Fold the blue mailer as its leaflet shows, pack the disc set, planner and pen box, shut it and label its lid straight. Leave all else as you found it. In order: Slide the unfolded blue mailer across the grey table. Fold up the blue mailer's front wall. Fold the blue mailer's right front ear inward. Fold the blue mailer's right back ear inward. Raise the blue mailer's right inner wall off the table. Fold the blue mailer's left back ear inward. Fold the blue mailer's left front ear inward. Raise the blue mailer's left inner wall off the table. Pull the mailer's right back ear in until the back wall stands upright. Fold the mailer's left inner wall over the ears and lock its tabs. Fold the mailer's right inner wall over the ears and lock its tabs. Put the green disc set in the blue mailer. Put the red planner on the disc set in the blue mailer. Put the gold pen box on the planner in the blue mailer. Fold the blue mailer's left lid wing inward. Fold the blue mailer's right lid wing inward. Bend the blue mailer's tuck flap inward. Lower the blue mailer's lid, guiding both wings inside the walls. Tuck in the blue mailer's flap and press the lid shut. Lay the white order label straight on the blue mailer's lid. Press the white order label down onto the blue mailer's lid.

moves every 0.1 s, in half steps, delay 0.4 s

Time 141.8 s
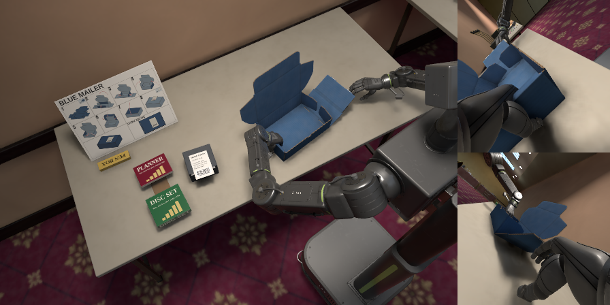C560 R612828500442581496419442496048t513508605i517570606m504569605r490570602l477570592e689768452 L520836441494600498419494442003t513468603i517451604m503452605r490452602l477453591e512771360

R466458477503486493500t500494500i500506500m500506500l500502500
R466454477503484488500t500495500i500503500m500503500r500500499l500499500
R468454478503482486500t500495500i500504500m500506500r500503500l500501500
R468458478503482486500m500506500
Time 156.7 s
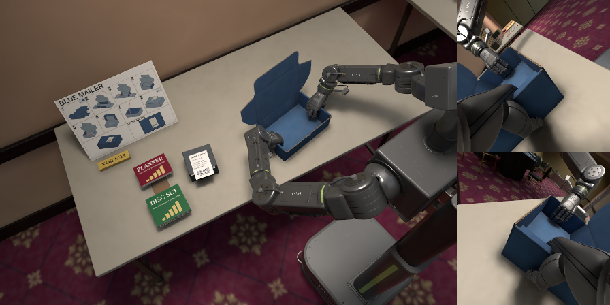C560 R570835483513599498424508436005t512535602i517553605m503553605r490553603l476553592e638760466 L521836441494600498419494442003t513467603i519451604m503451604r488452603l477452591e512771360

R513536499 Lt501474486i498515493r502506497
hold
hold
hold
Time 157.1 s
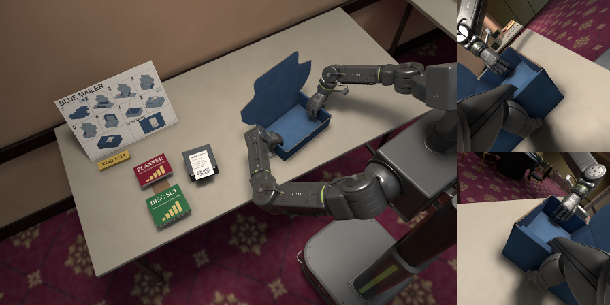C560 R570835483512599498424508436004t512535602i518551605m503552604r490552603l476552591e638760465 L521836441494600498419494442003t513467603i519451604m503451604r488452603l477452591e512771360

hold
R508526497497502501500 L498498499501494498500
R505516493503502508500 L497494497499490497500
R507510483506504511500 L497492492
R510506470506508511500 L496490488499496497500
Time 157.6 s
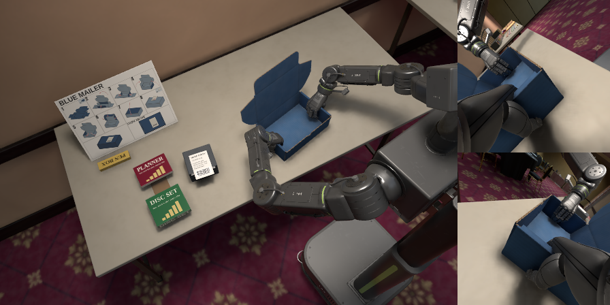C560 R570835483512599499424508436004t512535602i518551604m504552604r489552602l476552592e637760465 L521836440494600498419494442003t512467603i516450604m503451604r489452602l477452591e512771361

R519506454505514509500 L498492480501504498500
R525506443502518505500 L501494477501510498500
R532506438500520504500 L504496476501514498500
R533506436499520502500 L505496476501518498500
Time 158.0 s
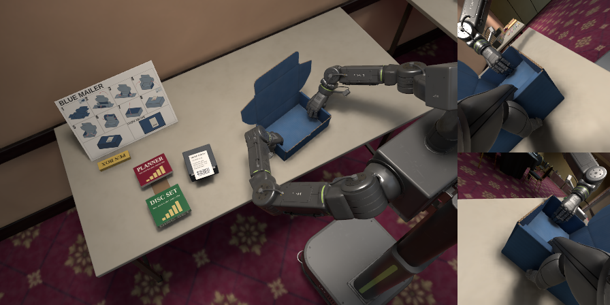C560 R570836483508600502424507436004t513535602i518551604m504552604r489552602l476552592e641761466 L521836441495600497421494439003t512467603i516451604m503451604r489452602l477452591e512771360

R533506436499520502500 L505498476501518498500
R530506437499520502500 L505498478502518496500
R528506442499518502500 L504500480502516496500
R522506451499516502500 L504498484501514498500t503472486m501510495
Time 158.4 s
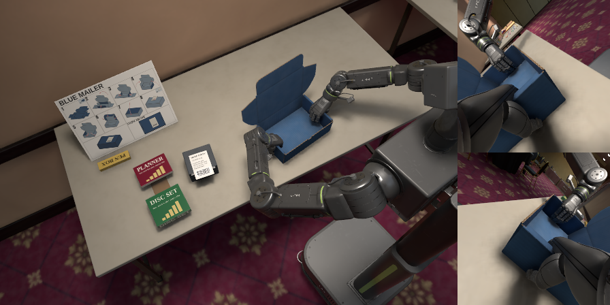C560 R573836475505600504419506442004t512535602i518551604m504552604r489552603l476552592e652760467 L520835437495600497418494443004t512468603i516452603m503452604r489452602l477452591e510770357

R516506466 L505498489
hold
hold
R505506493500502500500
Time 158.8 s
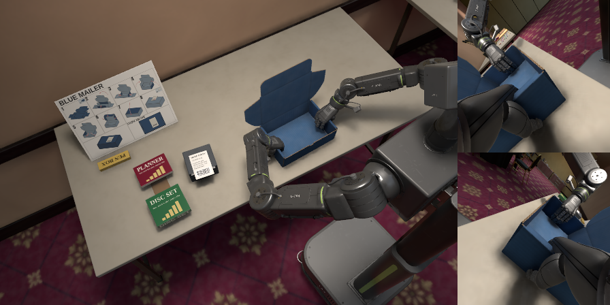C560 R577836466505600503413506451004t512535602i518551604m504552604r489552603l476552592e660760467 L521835434495600498412494452003t512468603i516452603m503452604r489452602l477452591e510770356

hold
hold
hold
R502504496t504522489i499487495m500494498r501495498l500499500 L501498498t503477490i501510496m500507497r500504498
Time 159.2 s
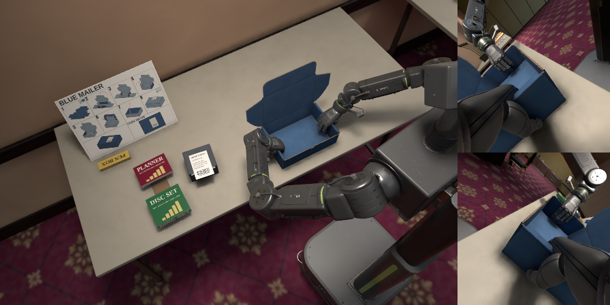C560 R579836463504600502411505455004t512535602i518551604m504552604r489552603l476552592e663759467 L521835433494600498411494456004t512469604i516452603m504452604r489452602l477452591e510770355

R500504496t501508497i500496499m500498499r500498499 Lt501492498i500503499m500503499r500501499
R496502494t500499500i500501500m500501500r500501500l500501500 L499496497t500501500i500499500m500499500r500499500l500499500
R494502493t500499500r500502500l500502500 Lt500501500i499499500r500499500l500498500
R496500494t500499500i500502500m500502500r500502500l501503500 L499494497t500501500i499498500m500498500r500498500l500497500
R498494495t500501500i500501500m500501500r500501500l501501500 L501490498t500499500i499500500m500500499r501500500l500499500
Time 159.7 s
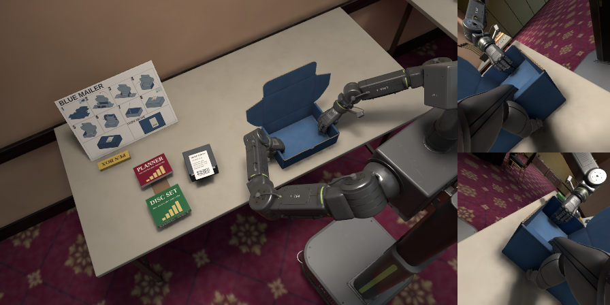C560 R579835462505600502411505455005t512535603i518551605m503552604r490552603l475552592e663759467 L521835433494600498411494456005t512469604i517452604m504452605r489452602l477452591e510770355

R500478496t500498499i500504500m500504500r500503500l500503500 L501478498t500501499i500497500m500497500r500497500l500497500
R502458496t500486500i500510500m500510500r500509500l500509500 L501460498t500510499i501490501m500491500r500489500l500491501
R501430498t501477501i500515501m500515501r500512500l500513500 L501436498t501518499i501483502m500486501r500484500l500487501
R501408498t501479501i499514501m500513501r500510500l500514500 L501416498t501518500i501481501m500486501l500486501
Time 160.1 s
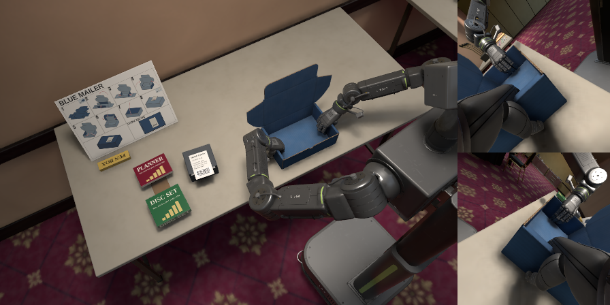C560 R578836462505600502411505455009t512532603i518553605m503554604r489554603l476554592e663760467 L521834433495600498411494455009t512472605i516450604m504450605r489450602l477449591e510770355

R502394496t501489501i499507501m500507501r500508499l501509500 L501402498t501511500i501488500m500489500r500489500l501489500e466452493
R505388493i500502500m500502500 L499398497501498498500t500499501i501501500m500499500r500499500l500497499e460438492
R518390477496500505500l501502500 L496404490502488496500t500501500i501499500m500496500r500496500l500495499e460440477
R533398457494500508500 L491414481505476493500t500506500i501493500m500492500r500492500l500493500
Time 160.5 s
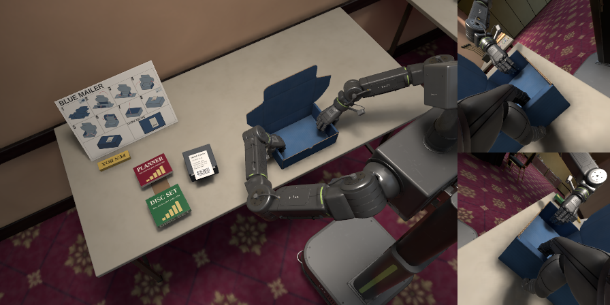C560 R578827462504600503411505455043t512512604i518568606m503568605r489566603l476567592e665756469 L521826433495600498411495455039t512487604i516434605m504437605r489436602l477436592e507767353

R550410436492498514500 L485434474508464492500t500513500i500486500m500485500r500486500l500489498
R559422425491498518500 L482452469510458491500t500517500i500487500m500483500r500484500l500489496
R554442431491498516500 L481466468510454491500t500517497i500483496m500483498r500483498l499486493
R541460448493500512500 L479476467510454491500t500517494i500483493m500484495r500485496l499484491
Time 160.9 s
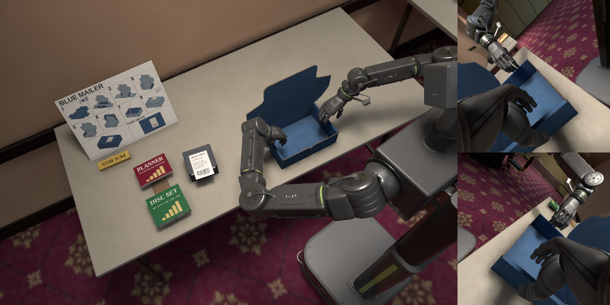C560 R580809459502600501410503455049t513509604i518570606m503570605r489570602l477572592e671748471 L520811432496600499413496451049t513491604i518429605m504430605r489429603l477428592e501758350

R524478469 L479480467511454489500t498514494i500485493m500486494r500486494l500488493
R511490483 L479482467511454489500t499509495i500492495r500491495l500493494
R505496493497500501500 L479482467511454489500t501505497i500497498l500496496
L479482467510454491500t501502499l500497497
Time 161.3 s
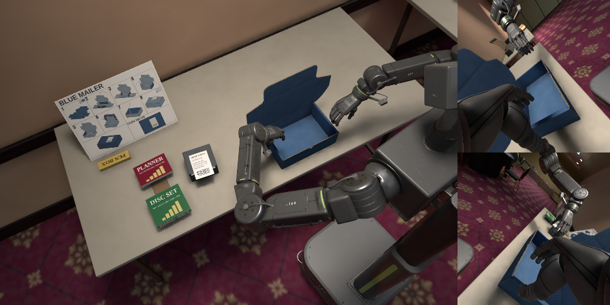C560 R588799449494600498411493455048t513509604i518570606m503570605r489570602l477572592e683744468 L517804427500600504427503431080t513512602i518408602m504409603r489408601l476411585e498755338

L481482468510456491500
L482484471510458491500
L487486475508466492500
L491490481506474496500
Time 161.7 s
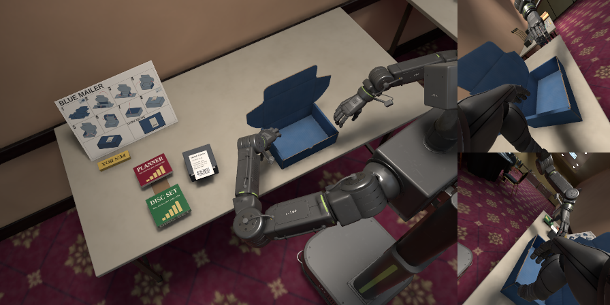C560 R589797447492600496411492455048t513509604i518570606m503570605r489570602l477572592e685744468 L514802423504599509445510417080t512521597i518400598m503400599r489400596l477405581e498752329

hold
L498496495503492499500
hold
hold
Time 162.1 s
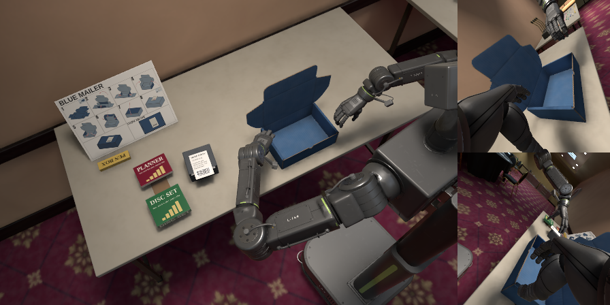C560 R589797447492600496411491455048t513509605i518570606m503570605r489570602l477572592e685744468 L511799419506599515465516408080t512521598i518400598m503400599r489399596l477405580e498748319

hold
hold
hold
R503500497
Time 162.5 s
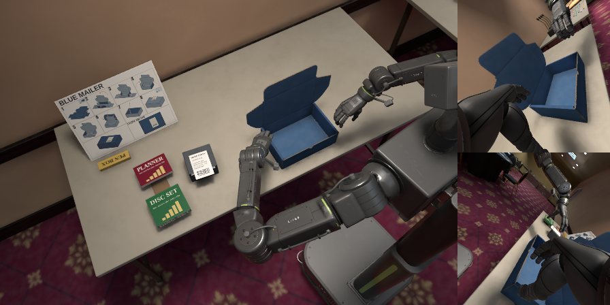C560 R589797447492600496411491455048t513509605i518570606m503570605r489570602l477572592e685744468 L511799418506598517470518406080t512521598i518400598m503400599r489399596l477405580e499746317

L504500500
hold
hold
R503498499
L501498498
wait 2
B500502500
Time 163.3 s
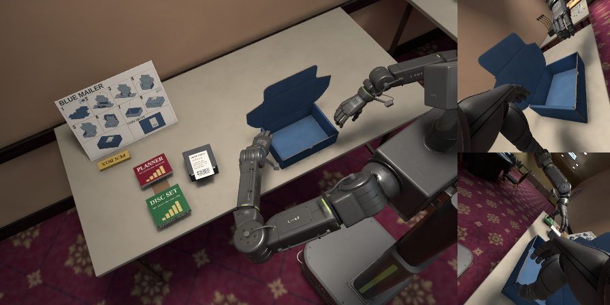C560 R589797447492600496411491455048t513509605i518570606m503570605r489570602l477572592e685744468 L511799418506598517470518406080t512521598i518400598m503400599r489399596l477405580e499746317

B501507499
B502515497
B502524496
B503532495
B504539494
L499500497500500500500 B505545493
